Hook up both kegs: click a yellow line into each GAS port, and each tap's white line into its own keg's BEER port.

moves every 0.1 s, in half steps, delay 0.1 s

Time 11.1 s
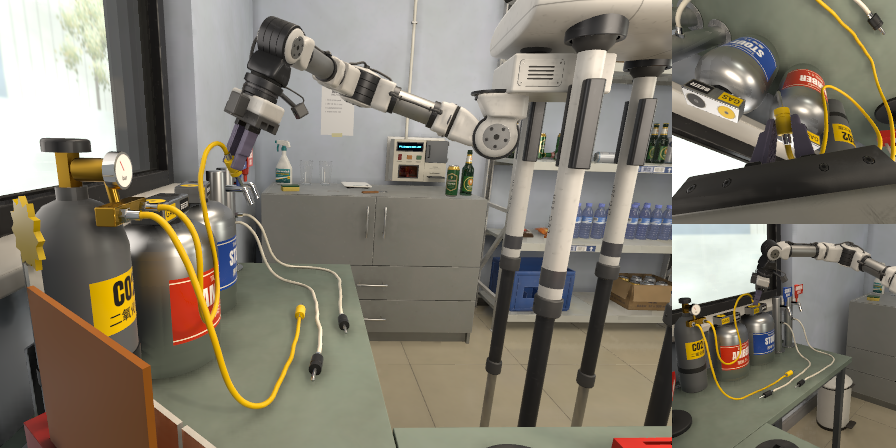C513 R452514423461592494566523428020e512469508

R454466435461526526500e496502480
R451474432463526525500e494506472
R448484435465524524500e492516466
R449498439468520523500e490522463
R452514451477514517500e490524463
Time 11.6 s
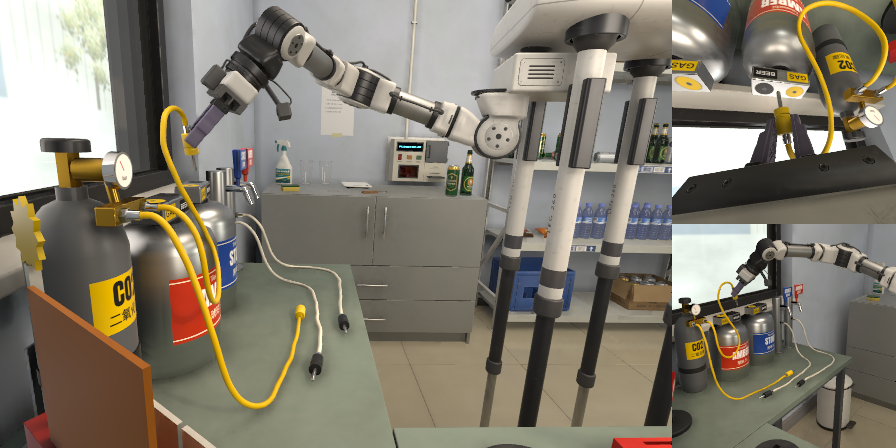C513 R439506405438575477542507410020e510471501

R458526464487508510500
R472530480
R483526490
R490514498
hold
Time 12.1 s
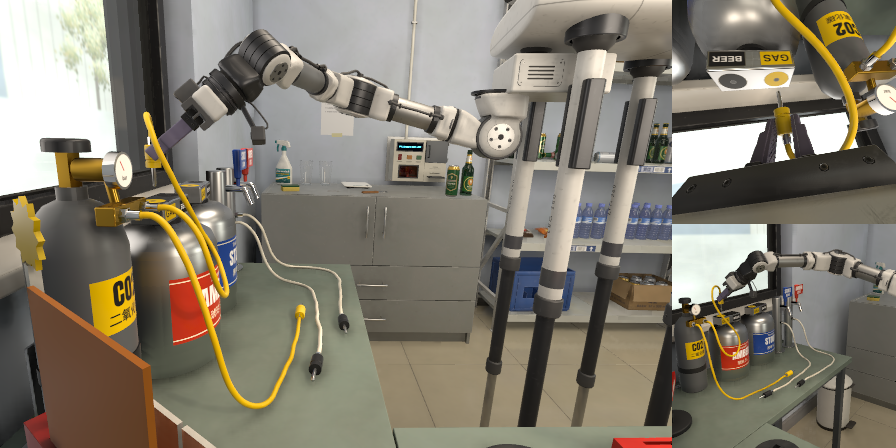C513 R429511396430567474535500406020e508477493

hold
hold
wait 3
R500502500498502501500
R497508499497502499500
R497516499
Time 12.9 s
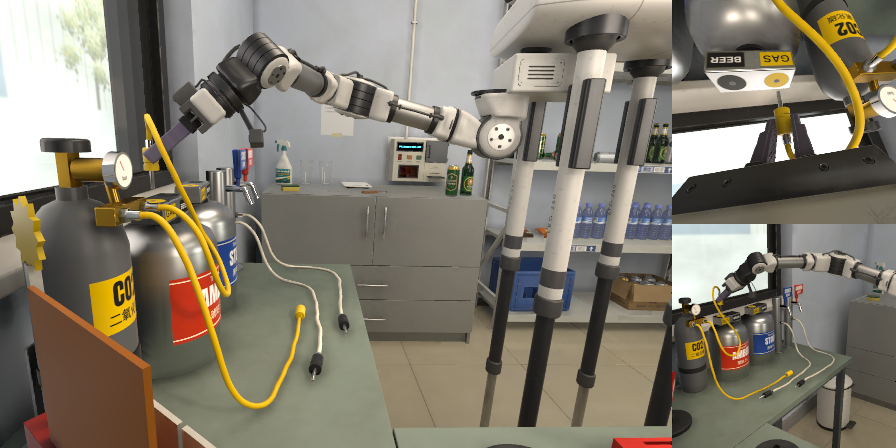C513 R429512396430567474534499406020e508477493

R500522500
R500522500
R500516500
R500514500
R500514500
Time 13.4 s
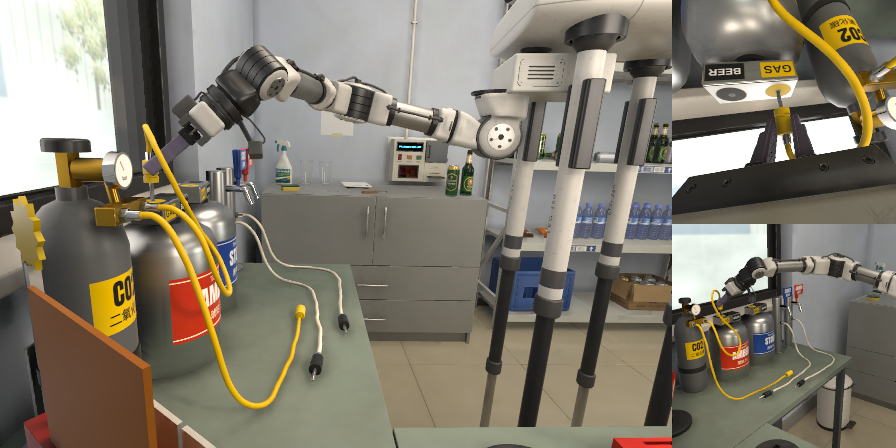C513 R429517396431567474534499406020e508480493

hold
hold
R500500500
hold
hold
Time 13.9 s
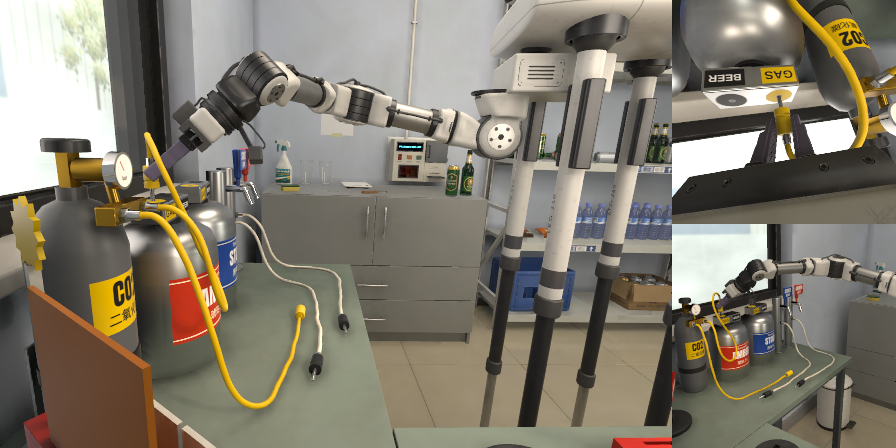C513 R429519396431567474534499406020e507481493

hold
R500510500502500499500
R500520500501500497500e499500492
R497526499500500496500e499502492
R497532499502500495500e498514494
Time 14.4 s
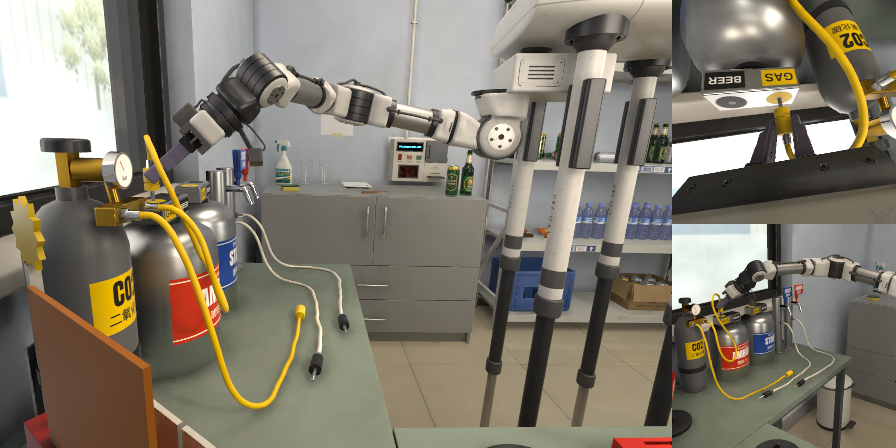C513 R429520396431567474534499406020e508481493

R497532499502500495500e497514493
R498540501
R497546499501500493500
R496550500503500492500
R497536499
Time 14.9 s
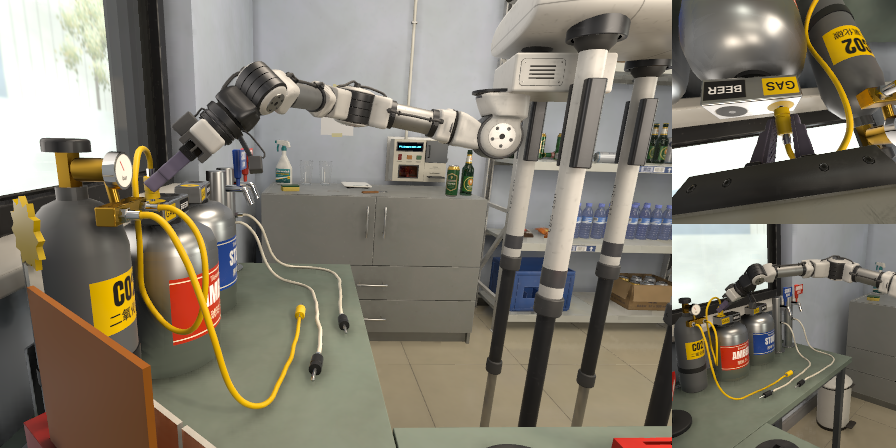C513 R429524396431568474534499406020e507483493

hold
R497534499
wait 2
R497536499
R497540499
hold
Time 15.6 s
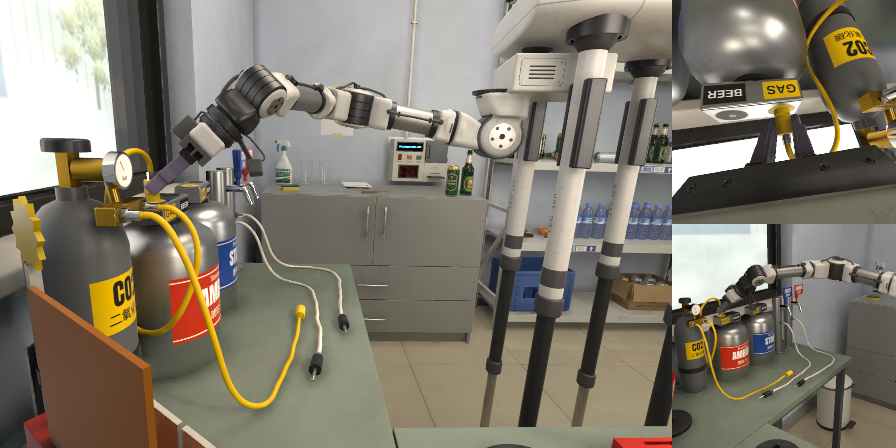C513 R429524396431568474534499406020e507483493

R497538499
R497528499502500495500
R500516500501500497500
R500506500500500500500
R500496500499500503500
R502494499
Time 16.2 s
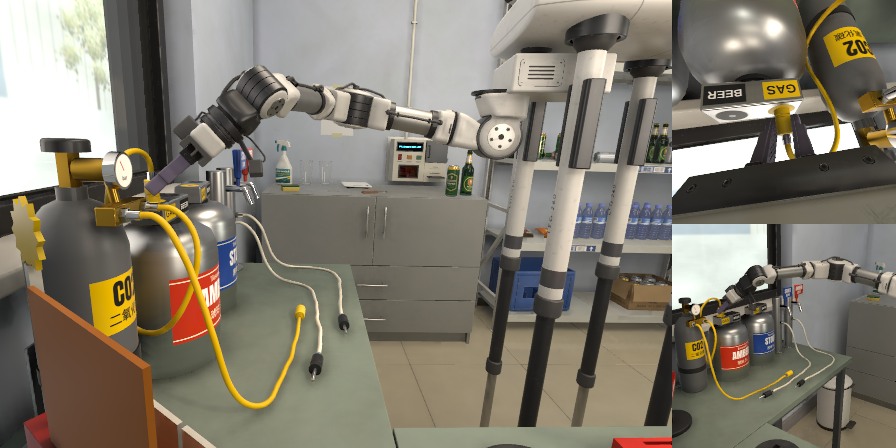C513 R429524396431567474534499406020e507484494

hold
hold
R500496500
R500498500500500500524
R500500500
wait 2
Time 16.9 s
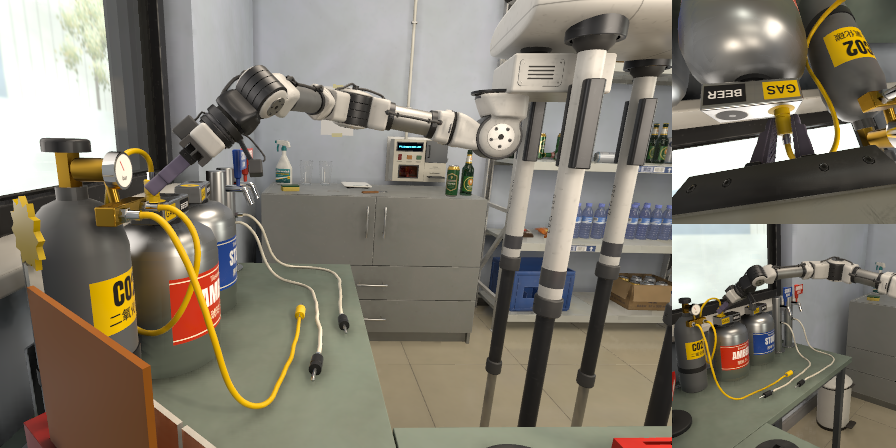C513 R429524396431567474534499406023e507484493

hold
hold
hold
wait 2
R516496506
R535492515e503482527
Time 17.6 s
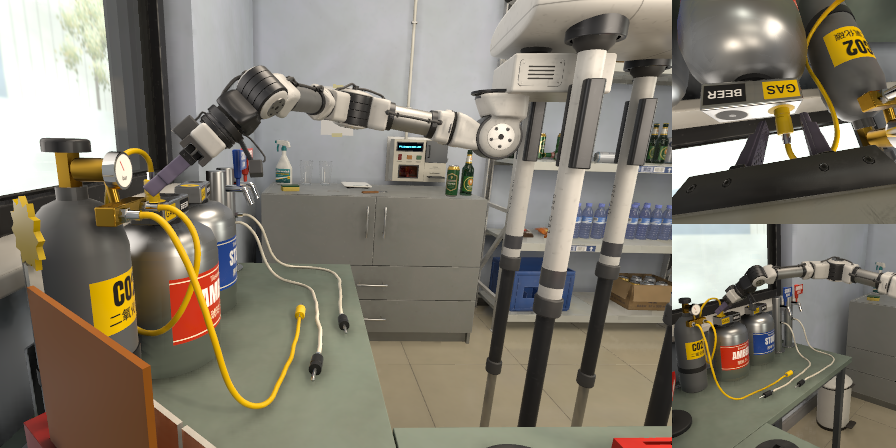C513 R429524396430567474534499406044e507484494

R552492525e506476543
R569496533502498499500e507478551
R583508545512492493500e511474556
R593518553523484483500
R589528555532478477500
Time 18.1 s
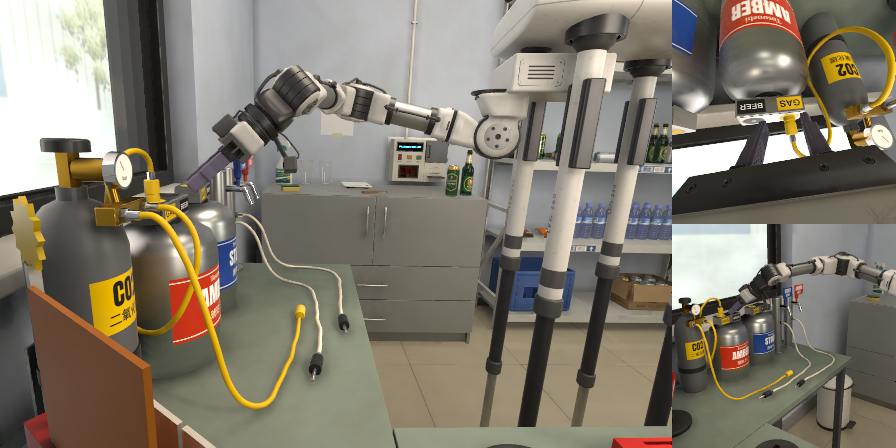C513 R444523404432569475536501407044e509478506

R579534551535476476500
R568538547535474476500e508484518
R560540544535474474500e506486508
R553542542536474473500e502492499
R547544538537474475500
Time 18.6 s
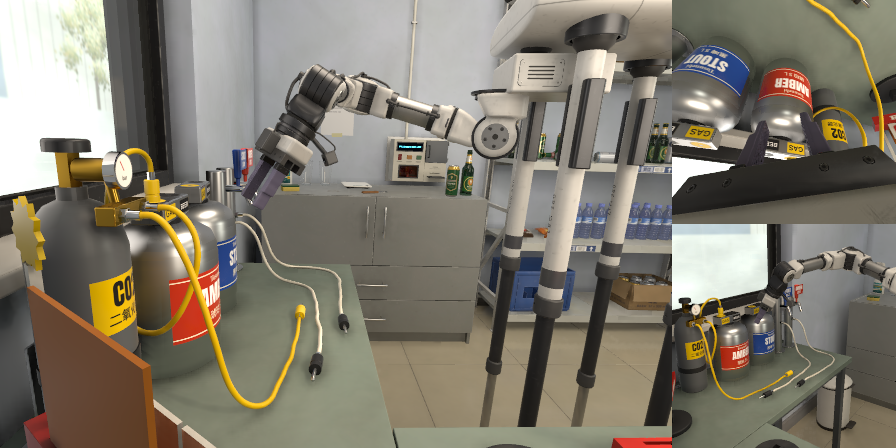C513 R465532417453587486558519421044e512473514

R542544536537474475500
R537544534535476476500
R533544531535476476500
R531546530535474476500e492508466
R527548527535474476500e492510462
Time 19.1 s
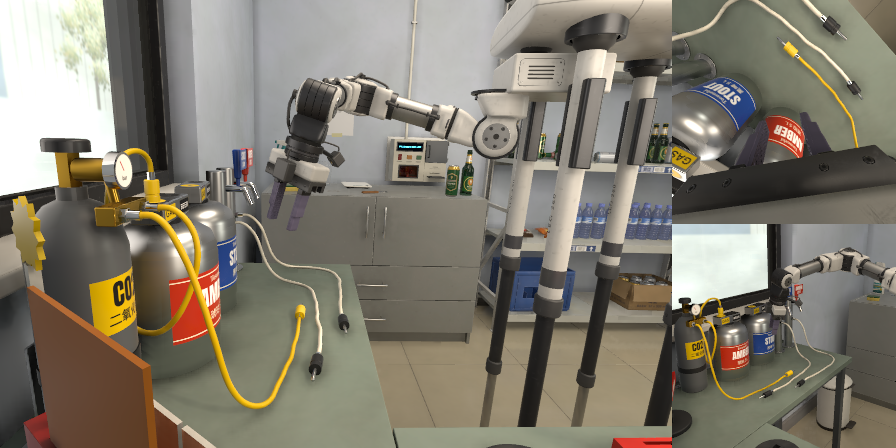C513 R476544427475596509580526446044e510475510

R523548527535476476500e490518456
R519550524535476476500e489526455
R516552521536474478500e490528448
R512556519536474478500e491536445
R510558518536476478500e493538440
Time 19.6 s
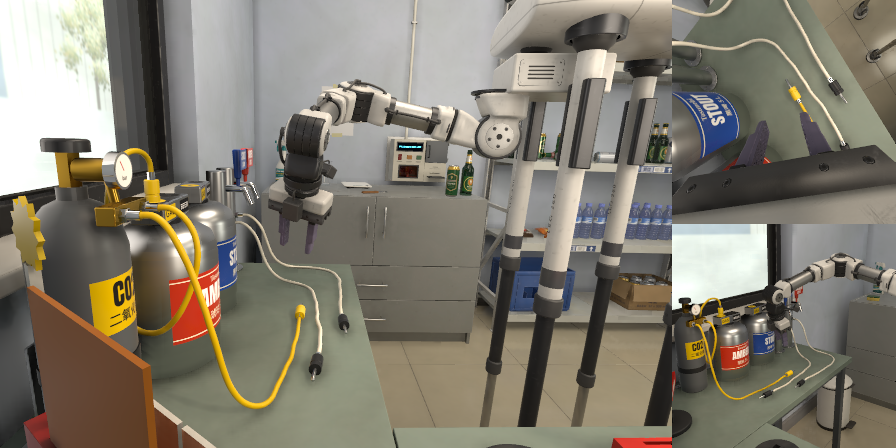C513 R482557434491593537595519476044e508480498

R505564515533476477500e495544439
R503568512532476477500e499548437
R501570508526480484500
R500566504518488490500
R497552503509494496500
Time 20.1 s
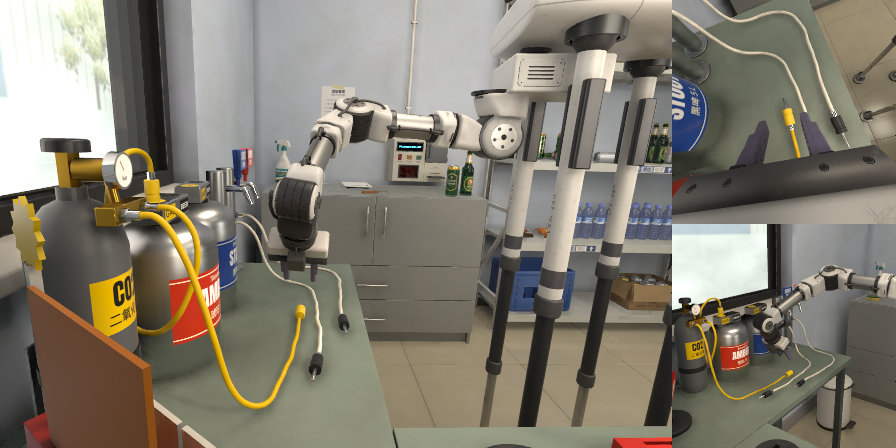C513 R484575438498579562600502501044e507492482

R498538501
R500520500
R500506500498500501500
hold
hold
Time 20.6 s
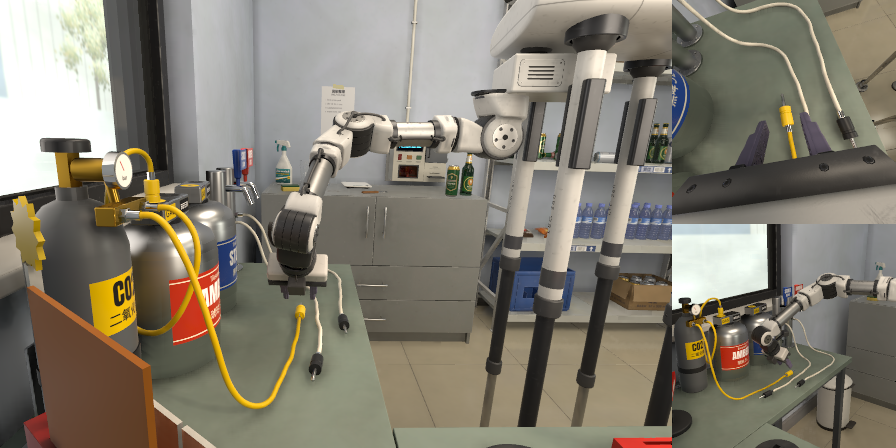C513 R484584438497576565600500504044e507499479

hold
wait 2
R501512506
R501526513
R500536515e500516504
R498542516500498500500e500518500
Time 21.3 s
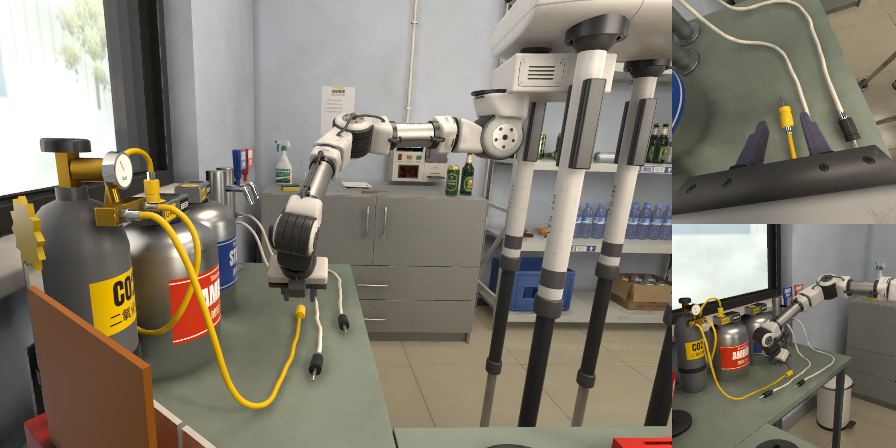C513 R484587440497577564600500504044e507500480

R499540513e501518502
R500534511e501518502
R500524509
R498516505
R499510503
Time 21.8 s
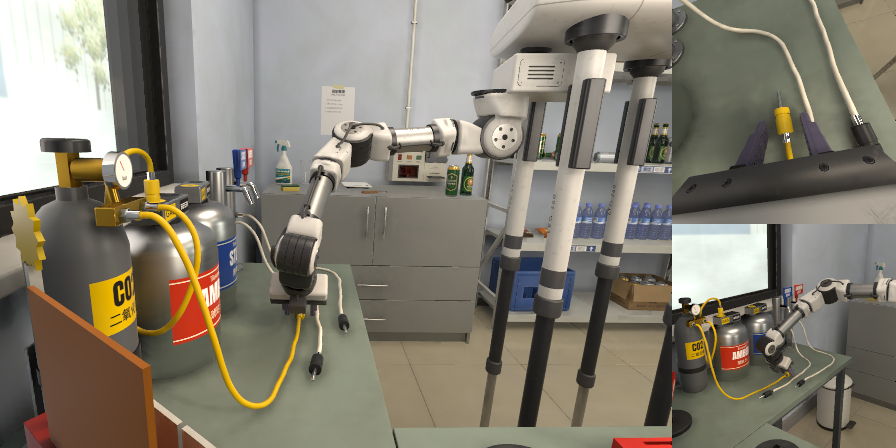C513 R484596443497576564600500504044e507505480

hold
hold
R502498499500500500460
R500498500500500500460
R500500500500500500460
